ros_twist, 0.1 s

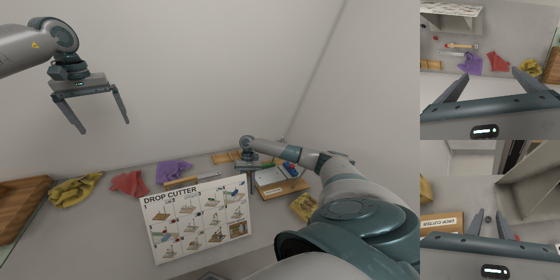R 380 -389 898, -55 28 -79, 46 89 0, 36. L 682 99 1285, 0 0 -100, 0 100 0, 128. Base. Camera 131 -41 1570, 68 -35 -64, -46 -89 0

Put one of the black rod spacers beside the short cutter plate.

right_twist: {linear: {x: 0.003, y: -0.001, z: -0.116}, angular: {x: 0.00, y: 0.00, z: 0.00}}
right_gripper: {position: 0.036}
left_twist: {linear: {x: 0.000, y: 0.000, z: 0.000}, angular: {x: 0.00, y: 0.00, z: 0.00}}
left_gripper: {position: 0.128}
cmd_vel: {linear: {x: 0.000, y: 0.000}, angular: {z: 0.00}}
